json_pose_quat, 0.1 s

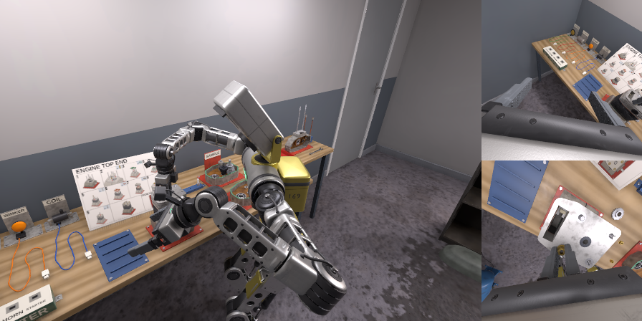R 428 -72 236, 0 0 -100, -22 -98 0, 13. L 403 347 422, 80 -17 -58, -21 -98 1, 110. Base. Camera 228 846 893, -10 -88 -47, -99 9 4
{"right": {"position": [0.428, -0.072, 0.236], "rotation": [0.000, 0.994, -0.112, 0.000], "gripper": 0.013}, "left": {"position": [0.403, 0.347, 0.422], "rotation": [0.050, 0.883, -0.091, 0.458], "gripper": 0.110}, "base": [0.000, 0.000, 0.000]}

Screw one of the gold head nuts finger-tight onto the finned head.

{"right": {"position": [0.429, -0.072, 0.236], "rotation": [0.000, 0.932, -0.363, 0.000], "gripper": 0.000}, "left": {"position": [0.404, 0.347, 0.421]}}
